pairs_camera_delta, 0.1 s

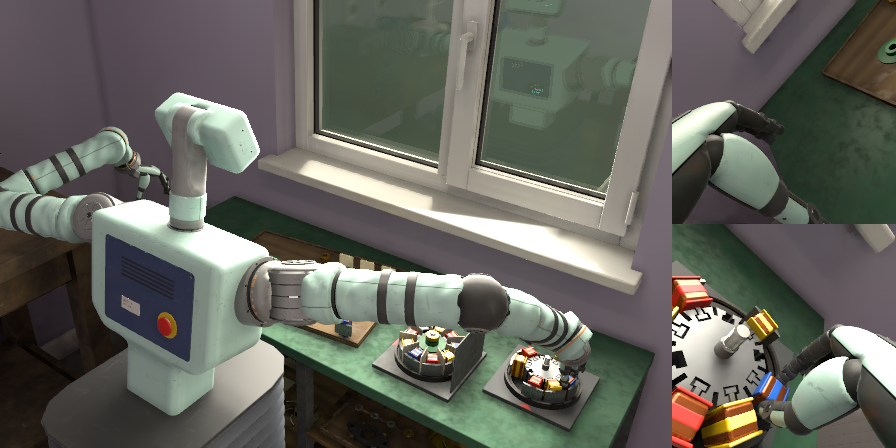R 483 321 1413, -2 86 51, 73 -33 60, 8, tips 12 25 104, 13 53 105, 6 38 53. L -474 -67 1773, -2 87 49, -58 39 -72, 81, tips 13 10 103, 18 -89 104, 3 -90 105. Base. Camera 1782, 1 -87 -49

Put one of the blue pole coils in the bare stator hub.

R: position x=+0 y=+0 z=+0 grip=+1 thumb thumb_x=+0 thumb_y=-1 thumb_z=+0 index index_x=+0 index_y=+1 index_z=+0 middle middle_x=+0 middle_y=+0 middle_z=+0 | L: position x=+0 y=+0 z=+0 | base forward=+0 left=+0 turn_left=+0.0
